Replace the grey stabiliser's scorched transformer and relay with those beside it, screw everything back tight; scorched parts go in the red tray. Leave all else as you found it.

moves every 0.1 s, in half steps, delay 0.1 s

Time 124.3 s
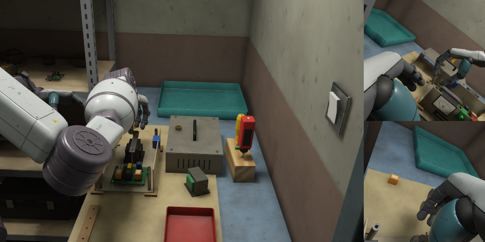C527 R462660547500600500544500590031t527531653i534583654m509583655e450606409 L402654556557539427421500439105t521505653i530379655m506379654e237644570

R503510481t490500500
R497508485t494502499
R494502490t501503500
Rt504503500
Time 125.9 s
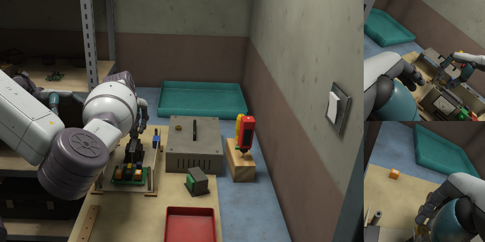C527 R462661543500600500544500590018t521536654i534573655m509574654e449605404 L402654556557539427421500439105t521505653i530379655m506379654e237644570

Rt501512497i499497498m500495499
Rt502517496i498495497m500493498
Rt501513497m500495498
R500500500500498500500t501511497
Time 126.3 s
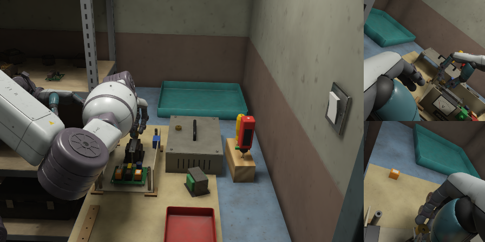C527 R462661543500600500544500590014t522539653i534573655m509573654e449605404 L402654556557539427421500439105t521505653i530379655m506379654e237644570

R500498500500488500500
R500496500500476500500
R500492500500472500500
R502488501500476500500
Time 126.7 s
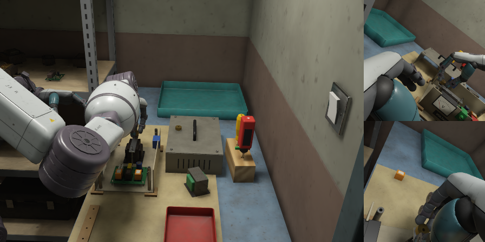C527 R462661543500600500533500595014t521539653i534573655m509573654e449603404 L402654556557539427421500439105t521505653i530379655m506379654e237644570

R500480500500486500500t501513496i499493497m499494497e513476498
R500474500t501511497i499494498
R500468500
R498470499499500502500m500495498
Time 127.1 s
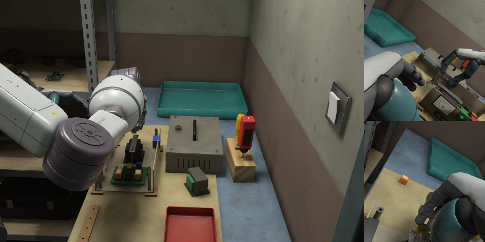C527 R462657543501600500524500597014t521539653i534572654m508572654e452599403 L402654556557539427421500439105t521505653i530379655m506379654e237644570

R500478500
hold
hold
R518500510500506500500
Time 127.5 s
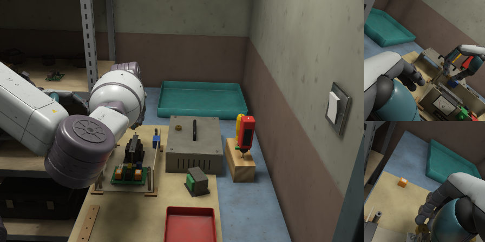C527 R462653543500600500524500597014t522539653i534573655m509573654e453597404 L402654556557539427421500439105t521505653i530379655m506379654e237644570

R537500520500516500500
R562502536500528500500
R581502552500538500500t500512497
R599502561500546500500
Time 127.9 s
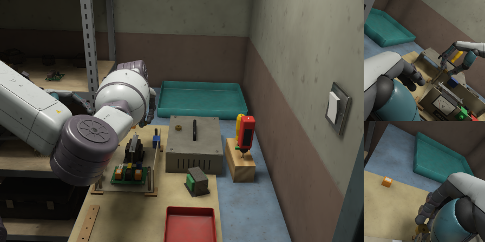C527 R472653549500600500538500592014t522539653i534573655m509573654e454600409 L402654556557539427421500439105t521505653i530379655m506379654e237644570

R607500566501550498500t500513496i498493497m500494497e513522589
R602500563501548498500t501515496i498492497m500493497e512516591
R592500557501544498500t501516496m500492497e509512587
R566504541499532497500
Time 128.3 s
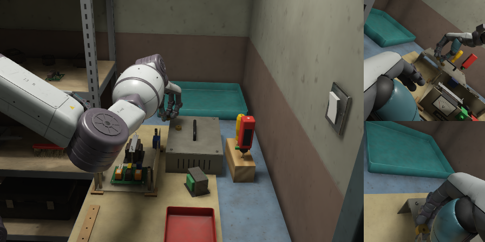C527 R494653562498600500568501573014t521539653i534572654m509573654e456604427 L402654556557539427421500439105t521505653i530379655m506379654e237644570

R541508525500522496500
R523514513
R511518504
R504520502t501513496i499493498m499493497
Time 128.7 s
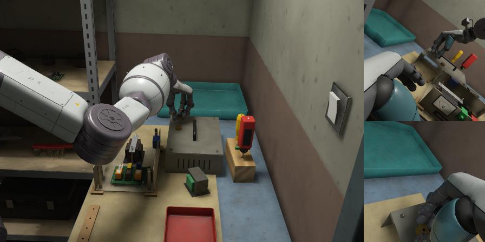C527 R502656567499600500577501564014t521539653i534572654m509573654e456606437 L402654556557539427421500439105t521505653i530379655m506379654e237644570

R500518500t501508498i499496499m499496498
R499512502t500503499i500499499m500499499
R500502500t500499500i499500500m501500500
Ri500501500m501501500
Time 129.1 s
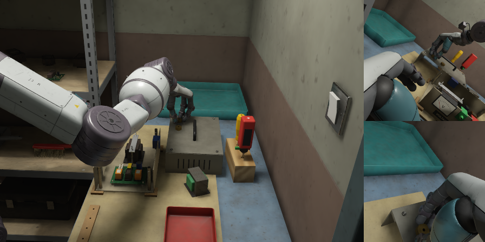C527 R502659567500600500577500564015t521538653i534573654m509573654e456608438 L402654556557539427421500439105t521505653i530379655m506379654e237644570

Rm500501500
Rt500499500i500501500m500501500
Rt500497500i500503500m500503500
Rt500494500i500509500m500509500
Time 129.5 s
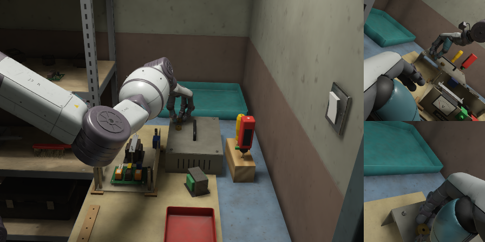C527 R502659567500600500577500564018t521536653i534575655m509575654e456608438 L402654556557539427421500439105t521505653i530379655m506379654e237644570

R499498502t500493500i500511500m500512500
R500488500t501496500i500508500m500508500
R500478500t501499500i500503500m500503500
R500468500t501501500
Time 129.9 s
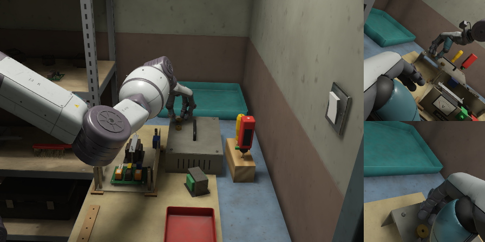C527 R502657567500600500577500564035t521530653i534585655m509585654e456608438 L402654556557539427421500439105t521505653i530379655m506379654e237644570

R500464500t500501500
R500468500
R498476499
R498488499
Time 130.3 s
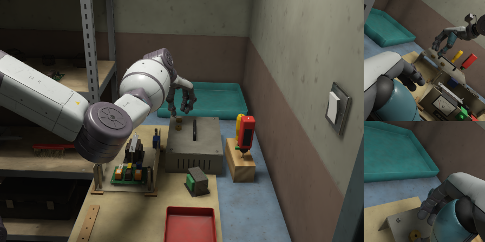C527 R502650567500600500577500564034t521531653i534585655m509585654e457605438 L402654556557539427421500439105t521505653i530379655m506379654e237644570

hold
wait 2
Rt500496501i499506502m499495498
Rt500482502i496521503m498480484
Rt500467501i492534501m498473463
